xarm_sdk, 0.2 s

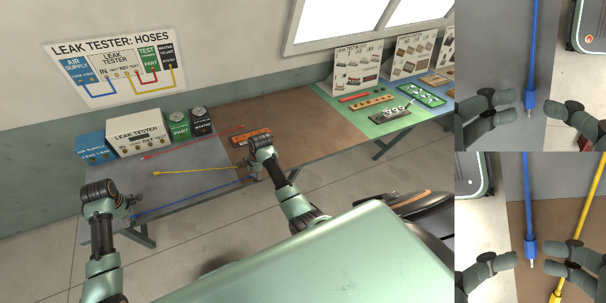R 475 -290 30, 4 0 -100, 100 -1 4, 26, tips 0 -22 129, 12 21 130, -12 21 130. L 478 243 30, 4 0 -100, -100 0 -4, 26, tips 0 22 129, 12 -21 131, -12 -21 131. Base. Camera 123 -28 754, 57 -22 -79, -36 -93 0
right.set_servo_cartesian([474.6, -290.2, 30.5, 177.6, 0.2, 89.3])
right.set_gripper_position(175)
right.move_thumb(0.0, -21.9, 129.2)
right.move_index(11.5, 21.1, 130.4)
right.move_middle(-11.5, 21.1, 130.4)
left.set_servo_cartesian([478.4, 243.4, 30.5, -177.6, -0.2, -89.9])
left.set_gripper_position(177)
left.move_thumb(0.0, 22.3, 129.2)
left.move_index(11.5, -21.2, 130.7)
left.move_middle(-11.5, -21.1, 130.5)
base.move(0.0, 0.0, 0.0)

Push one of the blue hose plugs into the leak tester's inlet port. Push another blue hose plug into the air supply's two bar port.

right.set_servo_cartesian([476.1, -290.1, 13.8, 179.9, 0.1, 89.2])
right.move_thumb(0.0, -22.4, 128.8)
right.move_index(11.5, 21.5, 130.4)
right.move_middle(-11.5, 21.5, 130.4)
left.set_servo_cartesian([479.9, 243.4, 13.9, -180.1, -0.3, -89.9])
left.move_thumb(0.0, 22.5, 129.1)
left.move_index(11.5, -21.4, 130.9)
left.move_middle(-11.5, -21.6, 130.4)
base.move(-0.2, 0.2, 0.0)
